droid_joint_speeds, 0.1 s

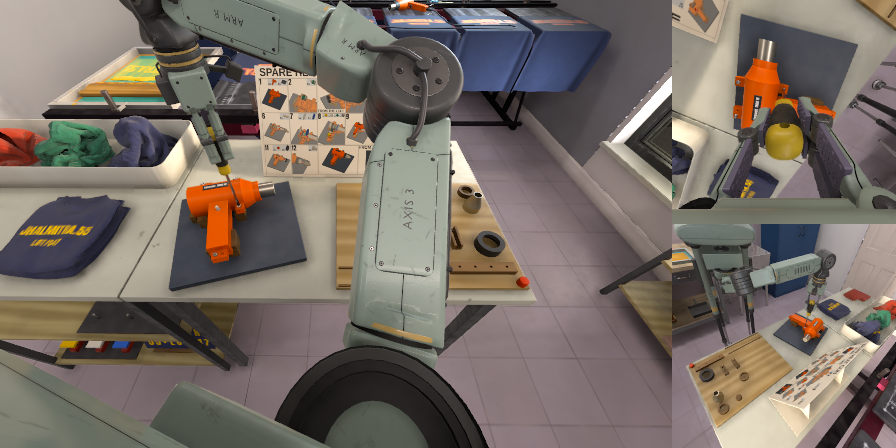R joints -3 116 -81 83 -65 103 134, 571 399 236, 0 -2 -100, -68 -73 1, 30. Torso joints 611. Base. Head 20 50. Camera 228 26 536, 60 22 -77, 34 -94 0

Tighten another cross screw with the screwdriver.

[-0.02, 0.02, 0.05, -0.05, 0.02, 0.06, -0.11, 0.82, 0.000, 0.000, 0.000, 0.00, 0.00, 0.00]
